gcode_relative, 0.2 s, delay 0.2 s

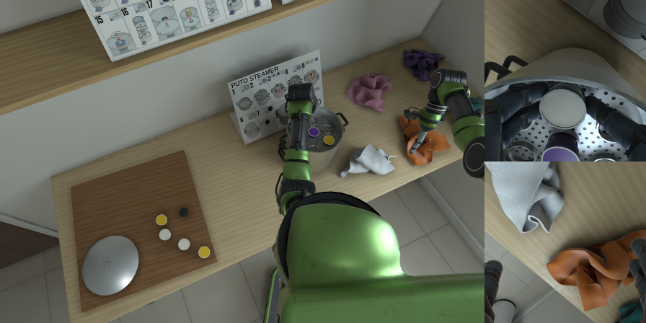R 696 -173 180, 7 1 -100, 100 0 7, 126, tips 0 -75 146, 12 74 147, -12 74 147. L 665 257 166, -11 5 -99, 89 -44 -12, 33, tips 0 25 144, 12 -25 146, -12 -26 146. Base. Camera 13 306 1131, 41 13 -90, 21 -98 -5

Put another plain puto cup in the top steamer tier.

T2 G91 G1 X0.0 Y0.0 Z0.0 A0.0 B0.0 C0.0 S41.7
T2 M100 (thumb) 0.0 2.4 0.2
T2 M100 (index) 0.0 -1.5 0.5
T2 M100 (middle) 0.0 -1.4 0.2
